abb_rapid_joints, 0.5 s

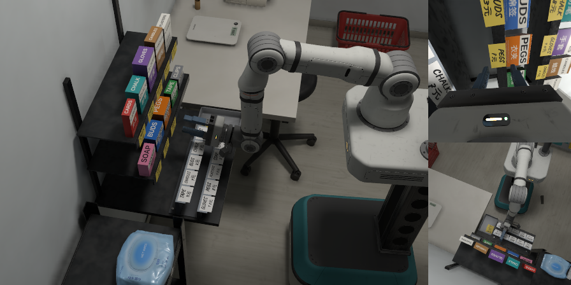R joints -7 71 111 13 -101 91, 688 25 146, 99 -11 14, -14 1 99, 48. Torso joints 585. Camera 487 1201 1446, 6 -65 -76, -100 -9 0
MoveAbsJ [-6.8,71.3,111.4,13.0,-100.5,90.9], vmax, fine, tool0;
g_MoveTo 47.6;
Set_torso [585.0];

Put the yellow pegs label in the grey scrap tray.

MoveAbsJ [-5.7,72.0,105.7,11.8,-96.1,89.6], vmax, fine, tool0;
